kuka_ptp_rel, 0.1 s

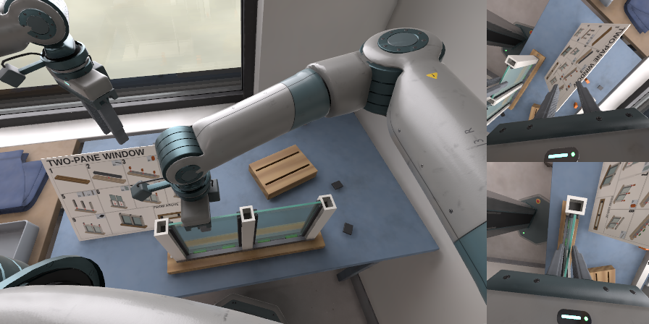R joints 90 -12 -104 115 84 -78 14, 316 162 261, 0 0 -100, 92 39 0, 20. L joints 91 78 -84 129 95 -96 -149, 428 410 387, -1 0 -100, 36 93 0, 45. Torso joints 870. Base. Head 14 54. Camera 125 21 806, 57 14 -81, 24 -97 0

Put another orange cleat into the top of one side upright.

R: PTP_REL {A1 0.86, A2 1.12, A3 0.93, A4 0.63, A5 1.02, A6 -0.39, A7 -0.67}
L: PTP_REL {A1 -1.83, A2 -1.20, A3 -0.71, A4 -4.04, A5 -1.69, A6 1.86, A7 0.08}
